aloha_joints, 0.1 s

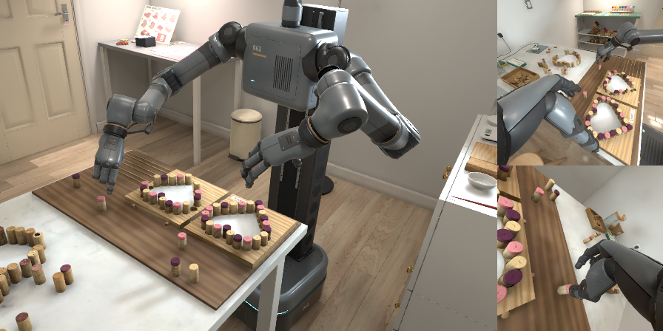R joints 41 39 -45 92 44 -54 -4, 676 -116 101, 22 -13 -97, 66 75 5, 21, tips 17 20 124, 26 72 125, 6 44 75, -13 40 67. L joints 21 60 8 101 99 -97 3, 512 328 281, -36 -36 -86, -82 57 10, 96, tips 17 13 122, 29 -106 123, 6 -107 125, -18 -107 121. Torso joints 630. Base. Camera 1107 771 675, -67 -58 -47, -68 74 6
[0.374, 1.043, 0.142, 1.767, 1.732, -1.684, 0.044, 1.00, 0.017, 0.013, 0.122, 0.029, -0.106, 0.123, 0.006, -0.107, 0.125, -0.018, -0.107, 0.121, 0.707, 0.686, -0.783, 1.598, 0.761, -0.934, -0.066, 0.22, 0.017, 0.020, 0.124, 0.026, 0.072, 0.125, 0.006, 0.044, 0.075, -0.013, 0.040, 0.067, 0.630, 0.000, 0.000, 0.000]

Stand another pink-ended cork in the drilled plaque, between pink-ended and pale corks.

[0.372, 1.043, 0.144, 1.767, 1.733, -1.685, 0.043, 1.00, 0.017, 0.013, 0.122, 0.029, -0.106, 0.123, 0.006, -0.107, 0.125, -0.018, -0.107, 0.121, 0.723, 0.676, -0.786, 1.496, 0.813, -0.878, -0.145, 0.22, 0.017, 0.020, 0.124, 0.026, 0.072, 0.125, 0.006, 0.044, 0.075, -0.013, 0.040, 0.067, 0.630, 0.000, 0.000, 0.000]
